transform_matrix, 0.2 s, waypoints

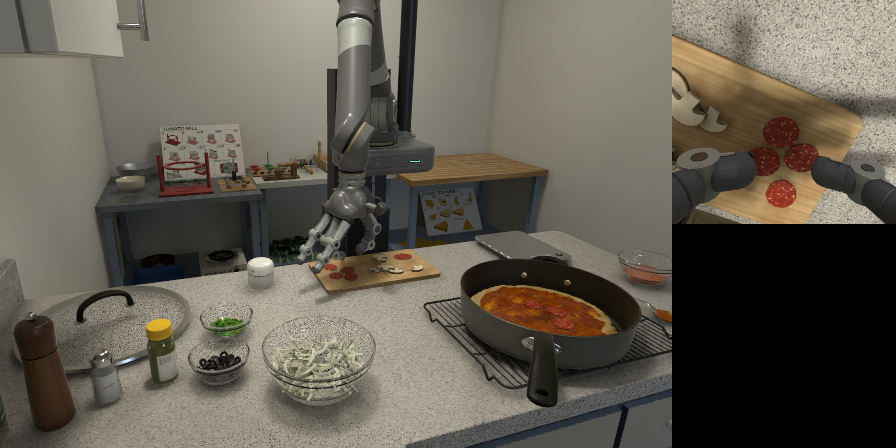R 467 -216 981, 0 0 -100, 37 -93 0, 38, tips 0 -32 158, 30 125 157, 0 30 160, -30 125 157. Base. Camera 1430 -557 1415, -90 28 -33, 30 95 0
matrix: 0.928 0.373 0.002 0.467 0.373 -0.928 0.000 -0.216 0.002 0.001 -1.000 0.981; gripper: 0.038; thumb: 0.000 -0.032 0.158; index: 0.030 0.125 0.157; middle: 0.000 0.030 0.160; ring: -0.030 0.125 0.157
base: 0.000 0.000 0.000

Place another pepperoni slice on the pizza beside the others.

matrix: 0.925 0.380 0.004 0.467 0.380 -0.925 -0.003 -0.214 0.003 0.005 -1.000 0.943; gripper: 0.039; thumb: 0.000 -0.033 0.158; middle: 0.000 0.029 0.160; ring: -0.030 0.125 0.156
